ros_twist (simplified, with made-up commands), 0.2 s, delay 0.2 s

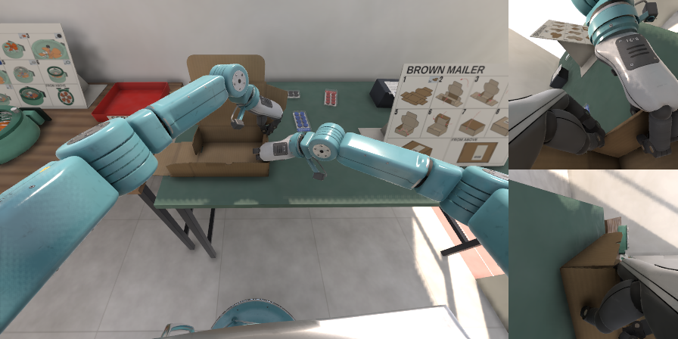R 583 -88 37, 64 6 -76, -3 100 5, 8, tips 16 39 122, 20 63 124, 4 61 124. L 634 -90 92, 20 2 -98, -17 99 -1, 0, tips 14 -43 124, 21 -50 125, 4 -51 123. Base. Camera 164 -7 513, 60 -6 -80, -9 -100 0

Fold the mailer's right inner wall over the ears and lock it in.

right_twist: {linear: {x: 0.000, y: 0.000, z: 0.000}, angular: {x: 0.00, y: 0.00, z: 0.00}}
right_gripper: {position: 0.000}
right_thumb: {thumb_x: -0.006, thumb_y: -0.037, thumb_z: 0.021}
right_index: {index_x: 0.005, index_y: 0.032, index_z: 0.018}
right_middle: {middle_x: -0.002, middle_y: 0.013, middle_z: 0.006}
left_twist: {linear: {x: 0.000, y: 0.000, z: 0.000}, angular: {x: 0.00, y: 0.00, z: 0.00}}
left_gripper: {position: 0.000}
left_thumb: {thumb_x: 0.000, thumb_y: 0.000, thumb_z: 0.000}
left_index: {index_x: 0.000, index_y: 0.000, index_z: 0.000}
left_middle: {middle_x: 0.000, middle_y: 0.000, middle_z: 0.000}
cmd_vel: {linear: {x: 0.000, y: 0.000}, angular: {z: 0.00}}
